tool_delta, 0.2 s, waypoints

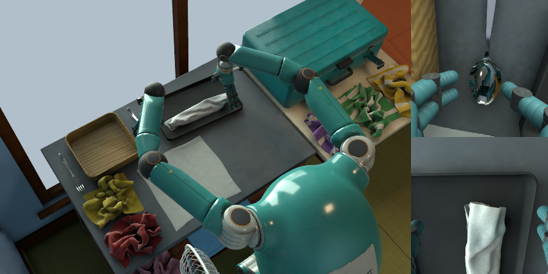R 107 1629 1209, 1 100 -3, 51 -3 -86, 126, tips 0 -74 146, 12 74 146, -12 76 146. L -186 1657 1032, -18 98 -11, 80 21 56, 49, tips 0 34 146, 12 -32 146, -12 -33 147. Base. Camera 2466, 2 85 52, 100 -2 0

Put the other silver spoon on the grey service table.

R499502483499500500499t500500500i500500500m500497501 L500501504500500501501t500500500i500500500m500499499 B499499500
